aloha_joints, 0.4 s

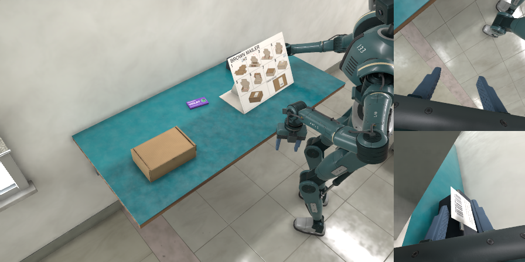R joints 19 44 -29 73 141 -29 -165, 591 -293 86, 78 59 -19, 38 -20 90, 40. L joints 83 90 -101 130 78 -77 -34, 295 361 129, -1 0 -100, -97 -25 1, 66. Torso joints 444. Base. Camera 339 1318 1128, 25 -66 -71, -94 -35 0
[1.442, 1.574, -1.759, 2.277, 1.367, -1.341, -0.589, 0.60, 0.329, 0.776, -0.506, 1.275, 2.458, -0.506, -2.881, 0.36, 0.444, 0.000, 0.000, 0.000]

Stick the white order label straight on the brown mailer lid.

[1.443, 1.575, -1.758, 2.278, 1.370, -1.343, -0.589, 0.60, 0.327, 0.778, -0.496, 1.286, 2.433, -0.504, -2.854, 0.36, 0.443, 0.000, 0.000, 0.000]
